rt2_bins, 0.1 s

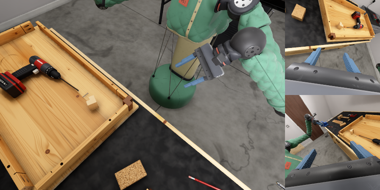R 566 -335 369, 29 89 -36, 91 -38 -18, 110. L 644 274 252, 50 -52 -69, -40 -85 34, 72. Camera 1017 388 689, -40 -32 -86, -67 74 3

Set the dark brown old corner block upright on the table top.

0 127 127 128 128 128 128 0 139 116 118 134 135 135 88
